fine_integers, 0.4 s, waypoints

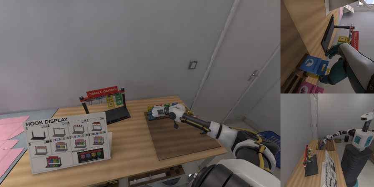R 489 -432 114, 71 -25 -66, 33 94 0, 62, tips 15 9 124, 24 85 125, 7 85 125, -10 41 66, -21 40 59. Base. Head -31 33. Camera 78 -52 672, 71 -43 -56, -51 -86 1
48873,-43190,11435,3832,22619,-1803,6167,1505,866,12444,2376,8522,12531,655,8544,12516,-976,4060,6624,-2087,3952,5943,0,0,0,-5379,5679

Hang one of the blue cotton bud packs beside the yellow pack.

49227,-43419,9878,3886,22604,-1823,6193,1506,848,12442,2374,8539,12532,652,8556,12516,-993,4067,6553,-2118,3944,5885,-3,-6,-2,-5386,5683
